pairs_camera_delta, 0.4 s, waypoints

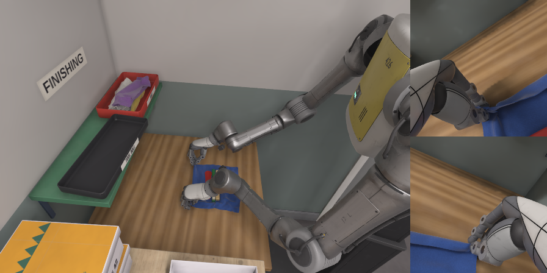R -48 126 1143, -19 85 49, -97 -25 6, 0, tips 18 49 132, 27 59 136, 6 54 133, -12 52 131. L -59 275 986, -14 69 71, 99 12 8, 0, tips 17 -41 135, 25 -55 136, 7 -57 136, -12 -58 131. Base. Camera 885, 4 -75 -66

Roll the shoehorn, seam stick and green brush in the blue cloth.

R: position x=-1 y=+0 z=+0 rotation rx=-1.9 ry=-0.9 rz=-0.3 thumb thumb_x=+1 thumb_y=+14 thumb_z=-6 index index_x=-4 index_y=-14 index_z=-5 middle middle_x=+0 middle_y=-2 middle_z=-1 ring ring_x=+0 ring_y=+0 ring_z=+0 | L: position x=-2 y=-2 z=-1 grip=+4 thumb thumb_x=+0 thumb_y=+1 thumb_z=-1 index index_x=+0 index_y=-7 index_z=+0 middle middle_x=+0 middle_y=-3 middle_z=+0 ring ring_x=+0 ring_y=-3 ring_z=+0 | base forward=+0 left=+0 turn_left=+0.0
